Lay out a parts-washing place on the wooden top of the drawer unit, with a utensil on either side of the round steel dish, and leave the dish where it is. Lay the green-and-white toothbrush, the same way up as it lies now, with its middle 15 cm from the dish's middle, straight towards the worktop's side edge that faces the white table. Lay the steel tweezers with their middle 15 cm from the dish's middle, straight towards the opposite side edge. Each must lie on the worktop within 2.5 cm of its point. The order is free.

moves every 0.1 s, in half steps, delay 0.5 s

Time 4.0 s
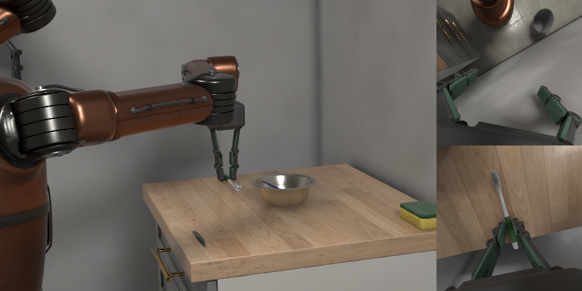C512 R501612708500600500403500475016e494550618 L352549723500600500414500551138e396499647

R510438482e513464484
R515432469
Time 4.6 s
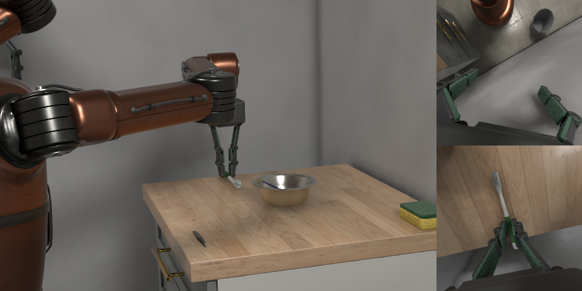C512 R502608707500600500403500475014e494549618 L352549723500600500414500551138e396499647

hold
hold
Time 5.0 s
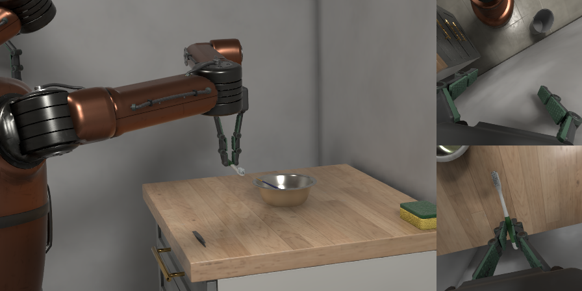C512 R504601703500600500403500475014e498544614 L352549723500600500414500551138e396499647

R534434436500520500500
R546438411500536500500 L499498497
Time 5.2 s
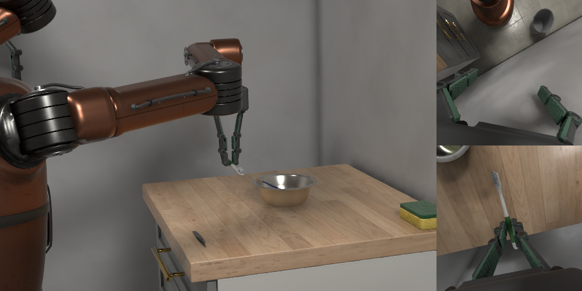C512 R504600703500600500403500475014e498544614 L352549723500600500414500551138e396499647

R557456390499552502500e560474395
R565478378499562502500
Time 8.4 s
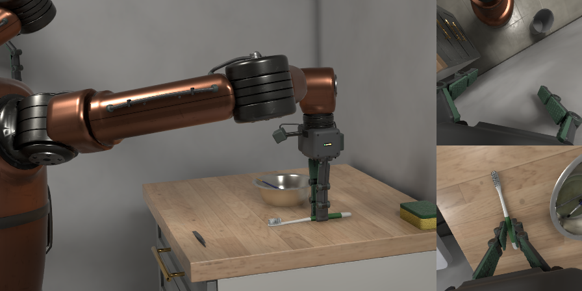C512 R549612618501600500474500597014e515535535 L352549723500600500414500551138e396499647

R498484499500500500516
R496458498e496480498
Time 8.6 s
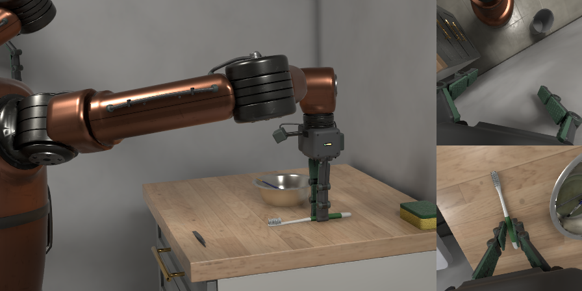C512 R549612618501600500475500597020e515535535 L352549723500600500414500551138e396499647

R481432494498488504500
R452416486498470510500
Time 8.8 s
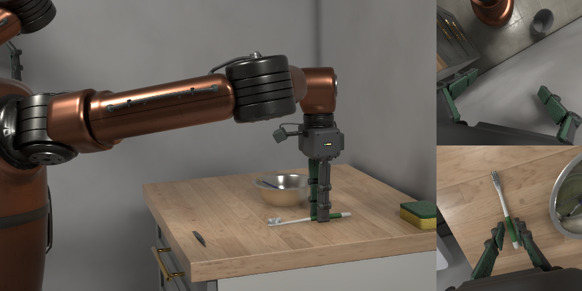C512 R549612618501600500475500597026e515535535 L352549723500600500414500551138e396499647

R421426477493446517500
R400450471488426523500
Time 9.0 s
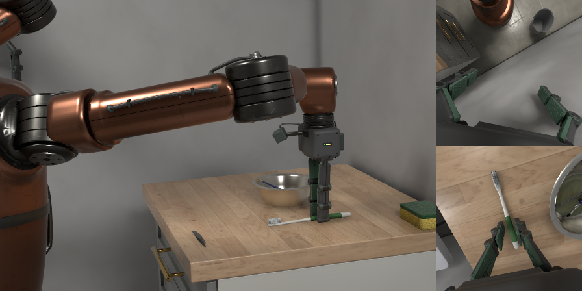C512 R549612618501600500475500597026e515535535 L352549723500600500414500551138e396499647

R386476467482414527500
R380492467478408527500
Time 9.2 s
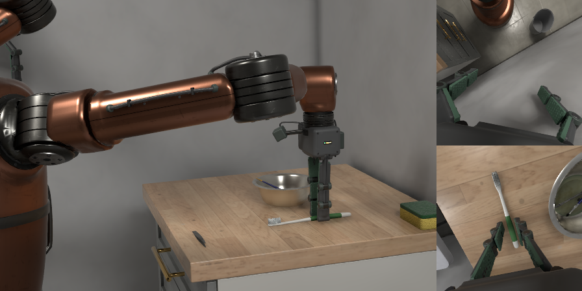C512 R549610618500600500475501597032e515534535 L352549723500600500414500551138e396499647

R374500469475404524500
R372502468472404521500
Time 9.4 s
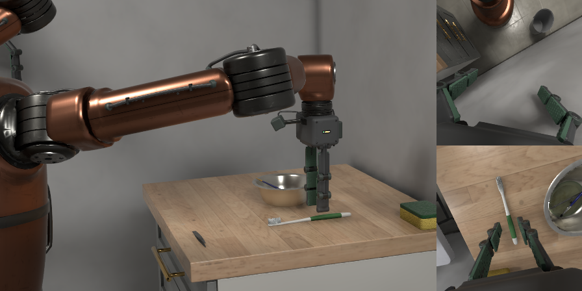C512 R547603617499600499470500595042e514532534 L352549723500600500414500551138e396499647

R371504467469404517500
R371506467468404515500
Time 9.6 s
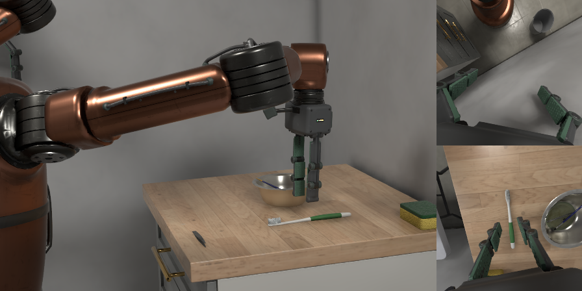C512 R540598615494600496454501589042e513530533 L352549723500600500414500551138e396499647

R369506466465404511500e513514566
R366506467465404507500e511506581
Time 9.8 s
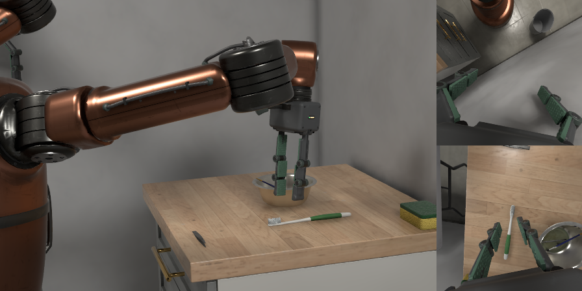C512 R531597612489599489434501575042e513530533 L352549723500600500414500551138e396499647

R374504469469416502500e506490583
R389502470476438501500e501480574
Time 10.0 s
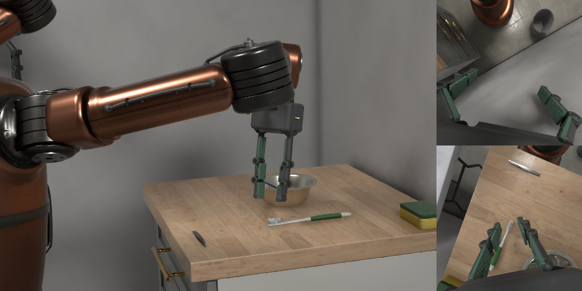C512 R521597610488597479416501555042e514530535 L352549723500600500414500551138e396499647

R418502474485462500500e498480551
R451502483
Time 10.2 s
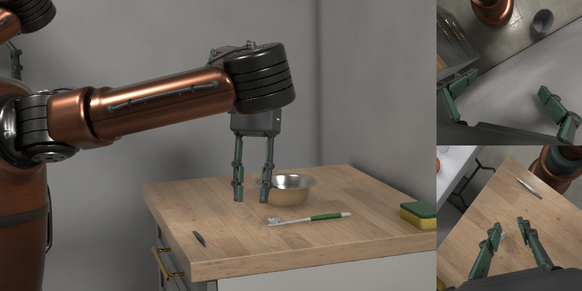C512 R511598607491594468405502531042e515531539 L352549723500600500414500551138e396499647

hold
hold
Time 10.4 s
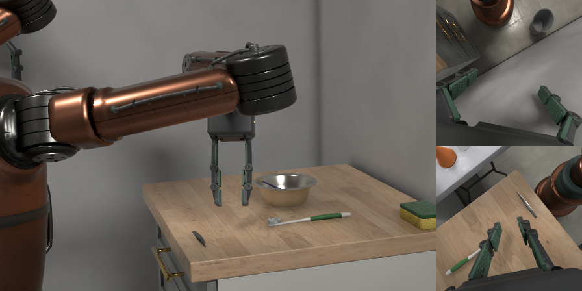C512 R500598605499591458400501505042e516532544 L352549723500600500414500551138e396499647

hold
hold
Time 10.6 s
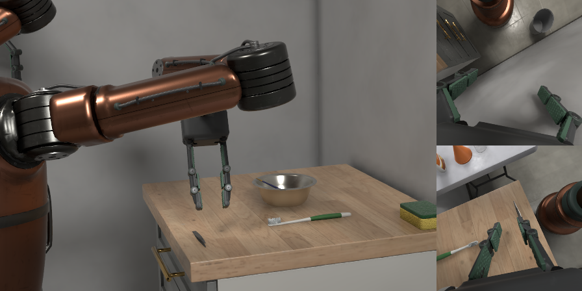C512 R491598602509587452401502484042e516531551 L352549723500600500414500551138e396499647

hold
hold
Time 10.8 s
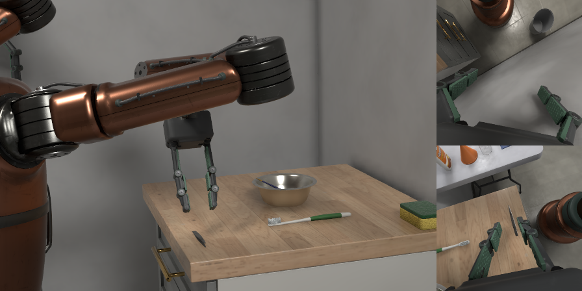C512 R486599600513586450403501476042e516530554 L352549723500600500414500551138e396499647

R501520492500498500487
R502540486499496502500
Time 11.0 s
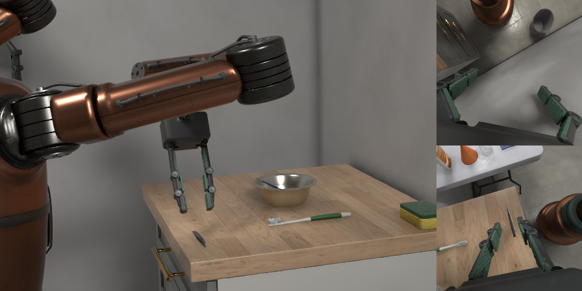C512 R485599600513586450403501476042e516529554 L352549723500600500414500551138e396499647

R502556479
R503556482
R503546484500498500500
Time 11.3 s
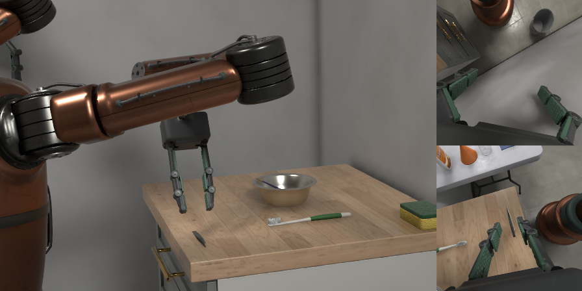C512 R485599600513586450403500476042e516529554 L352549723500600500414500551138e396499647

R501534487
R501524492
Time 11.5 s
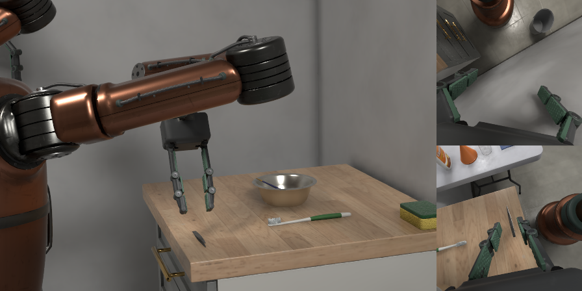C512 R485600600513586450403500476039e516530554 L352549723500600500414500551138e396499647

R500518494500500500471
hold
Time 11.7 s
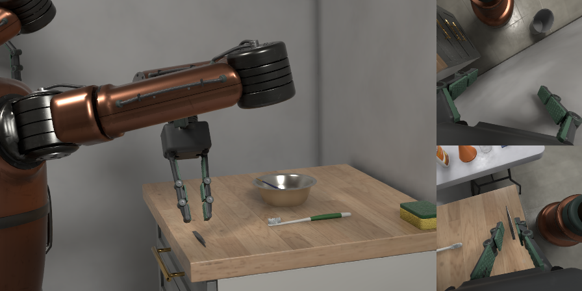C512 R485605598513585450403500475029e516531553 L352549723500600500414500551138e396499647

R499506497
hold
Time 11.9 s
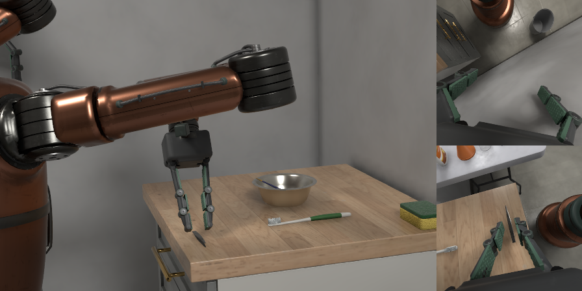C512 R485609597513585450403499474029e517533553 L352549723500600500414500551138e396499647

hold
hold
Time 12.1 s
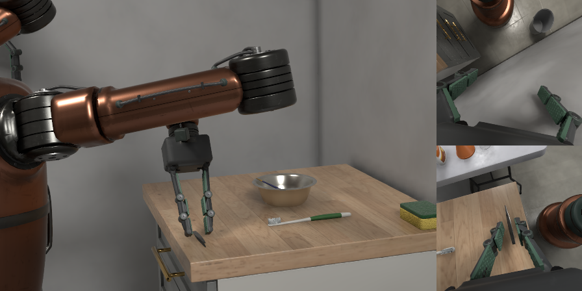C512 R485610596513585450403500474029e517534552 L352549723500600500414500551138e396499647

R500498500
R499482502
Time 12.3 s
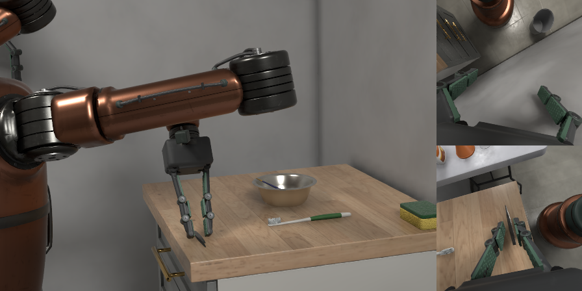C512 R486611596513585450403500474020e517535552 L352549723500600500414500551138e396499647

R502460505
R507440520
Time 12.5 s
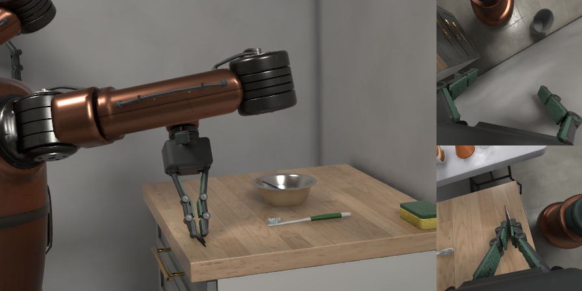C512 R486611596513585450403500474008e517535552 L352549723500600500414500551138e396499647

R513432531
R511448531500500500500
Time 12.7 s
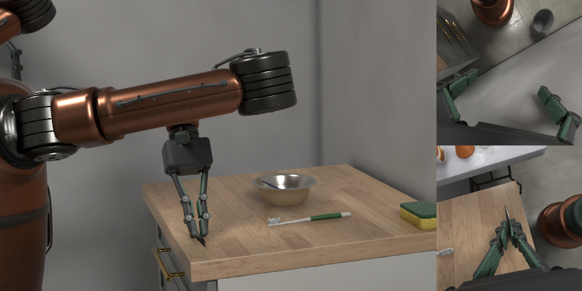C512 R486611596513585450403500474008e517535552 L352549723500600500414500551138e396499647

hold
hold
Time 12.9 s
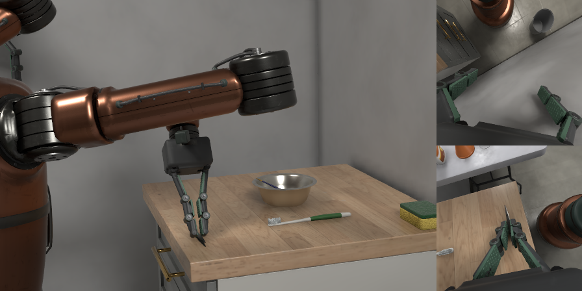C512 R486611596513585450403499474008e517535552 L352549723500600500414500551138e396499647

R500496500
hold
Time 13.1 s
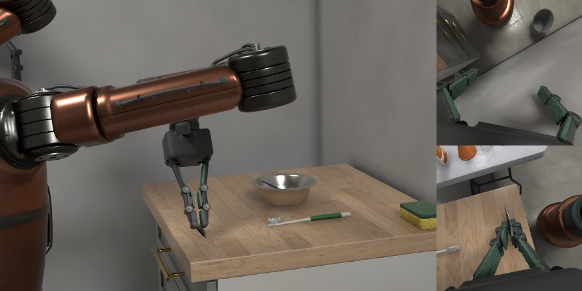C512 R486606597513586450403500474008e517533551 L352549723500600500414500551138e396499647

hold
R510486524500498500500e496482520
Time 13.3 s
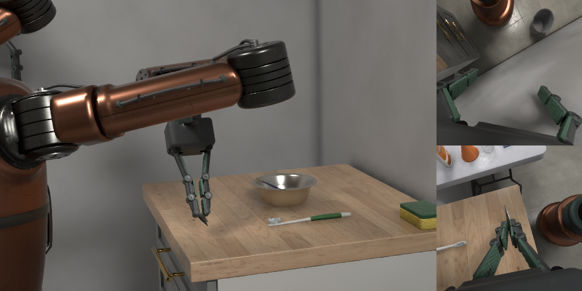C512 R487601600513586450403499474008e516531553 L352549723500600500414500551138e396499647

R518472549500494500500e492464540
R530456582500480500500e485444565
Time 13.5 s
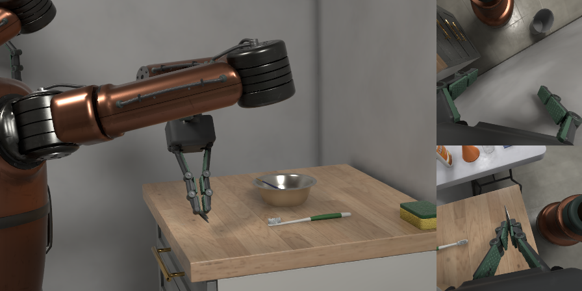C512 R487601601513586450403499474008e516531554 L352549723500600500414500551138e396499647

R537448602501464498500e480438578
R542452616503448499500e472432588
R544460623503438499500e465430587
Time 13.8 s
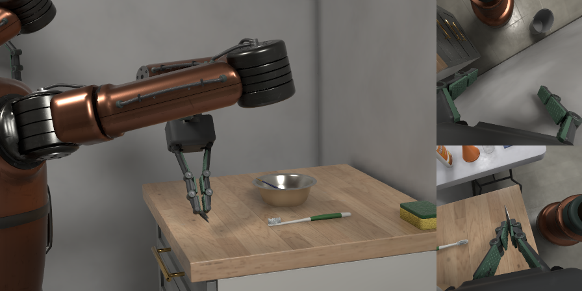C512 R487600601513586450403500474008e516531554 L352549723500600500414500551138e396499647

R547474626503432499500e462434586
R548486629503430499500e463446578
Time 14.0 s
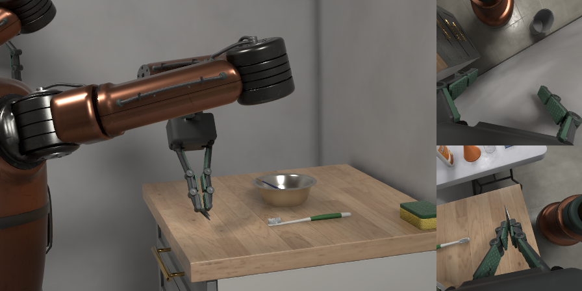C512 R489599603513586450404499473008e516529556 L352549723500600500414500551138e396499647

R550494629503428499500e472470566
R550498629503428499500
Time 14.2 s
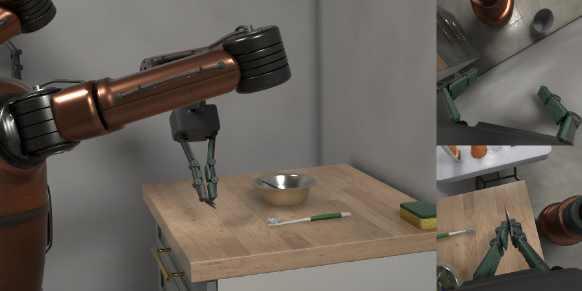C512 R491595611516585451406499466008e515524562 L352549723500600500414500551138e396499647

R550500628503428499500
R550500628503428499500
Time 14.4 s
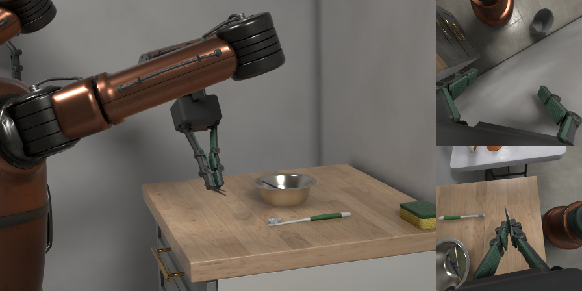C512 R495592620524586454412499452008e512519569 L352549723500600500414500551138e396499647

R550502628503428499500
R550502628503428499500e495518533
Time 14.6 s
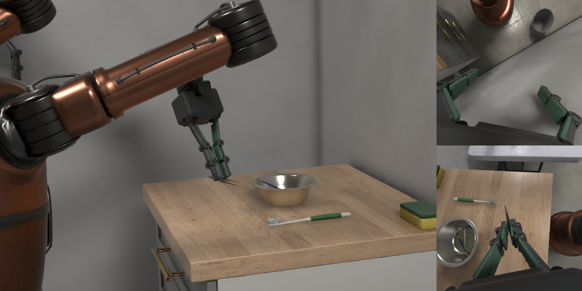C512 R498590631532586459423499437008e509514576 L352549723500600500414500551138e396499647

R552502628503428499500e495516526
R553504627503428499500e501528524
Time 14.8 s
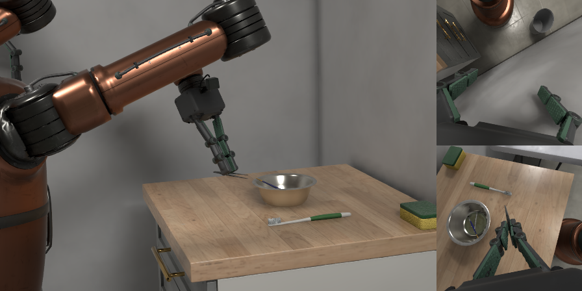C512 R502590641539586466436499423008e507512581 L352549723500600500414500551138e396499647

R551522621503428499500
R547544611503432499500
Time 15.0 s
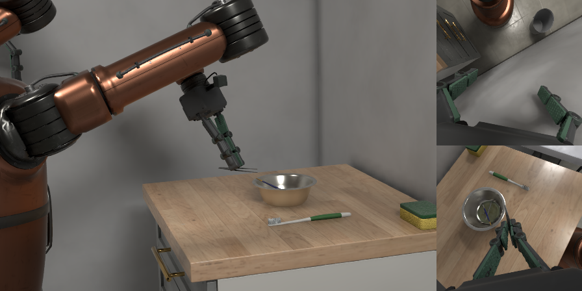C512 R506590651544586474452499412008e506514585 L352549723500600500414500551138e396499647

R536574585503444499500
R523592558503460499500
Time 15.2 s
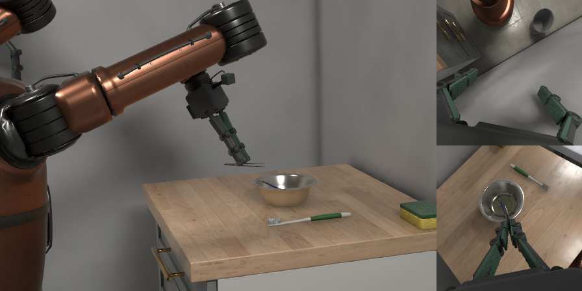C512 R510590661548586483470499405008e506516588 L352549723500600500414500551138e396499647

R513594531503476499500
R505584513
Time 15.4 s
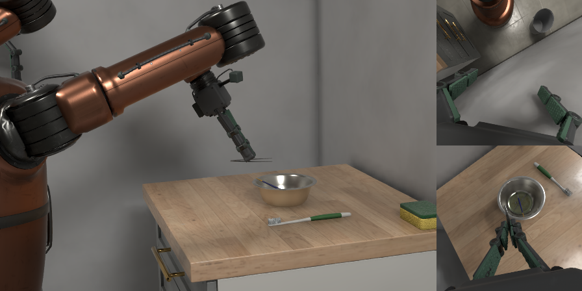C512 R515590671550586493489499401008e505517591 L352549723500600500414500551138e396499647

R501564503
R498546499
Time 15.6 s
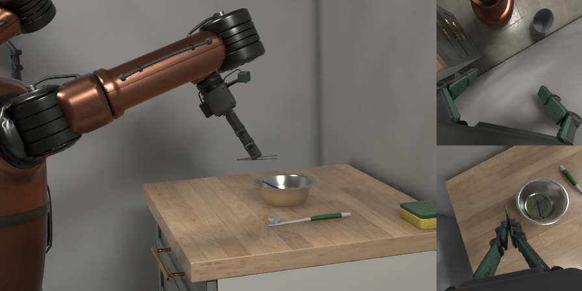C512 R519592681551586502507498400008e506520593 L352549723500600500414500551138e396499647

R498526499
hold
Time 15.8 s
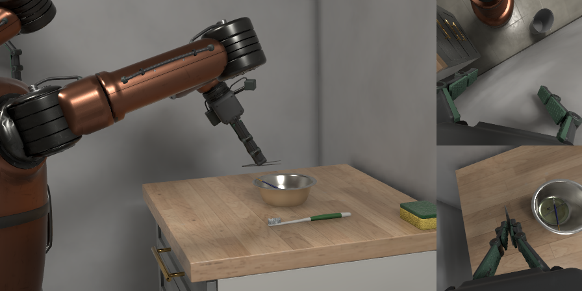C512 R521599687550586509521499402008e506525594 L352549723500600500414500551138e396499647

hold
hold
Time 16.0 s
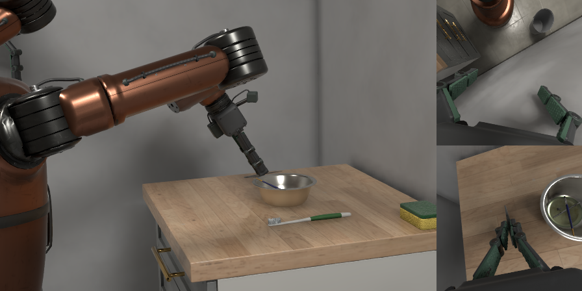C512 R522606688550586512525499403008e507529595 L352549723500600500414500551138e396499647

R498504499499500502512
hold
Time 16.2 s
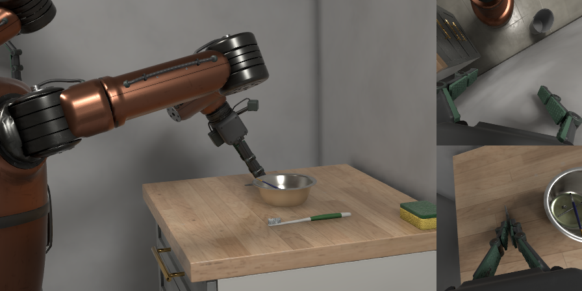C512 R522610688550586513526499403008e507531595 L352549723500600500414500551138e396499647

hold
hold
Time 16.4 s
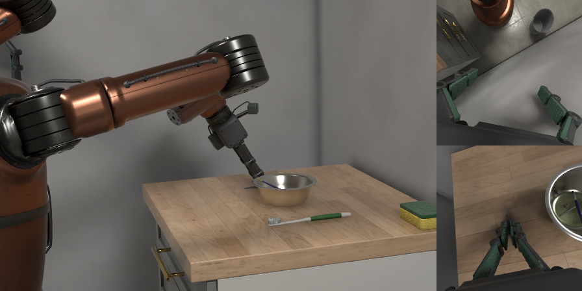C512 R522611688550586513526500403008e508532595 L352549723500600500414500551138e396499647

R501504498
hold
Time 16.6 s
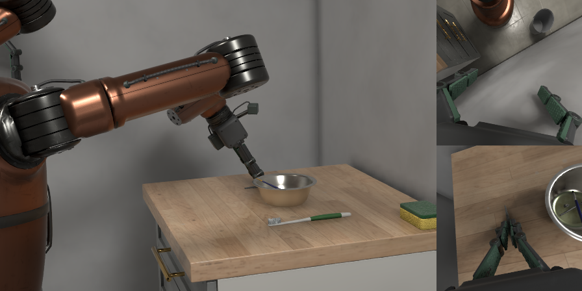C512 R522611688550586513526500403008e508532595 L352549723500600500414500551138e396499647

R501490498500500500532e498488499
R501466498
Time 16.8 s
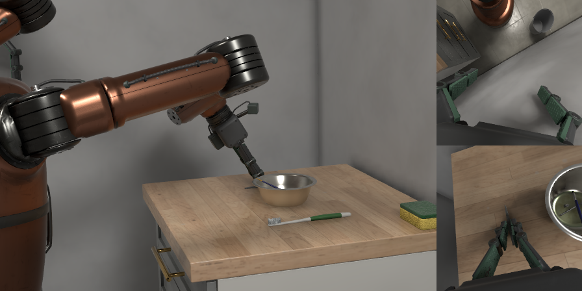C512 R522611688550586513526500403014e508532595 L352549723500600500414500551138e396499647

R497430497
R492394494
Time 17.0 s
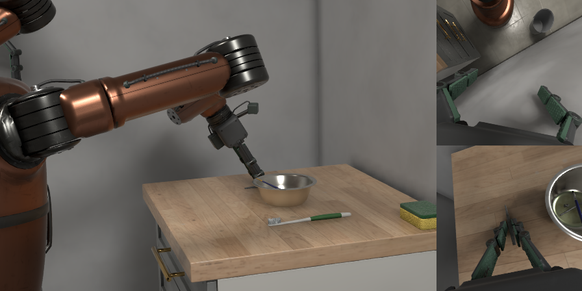C512 R522611689550586513526500403019e508532595 L352549723500600500414500551138e396499647

R479374487
R469370476e492434473
R459384469
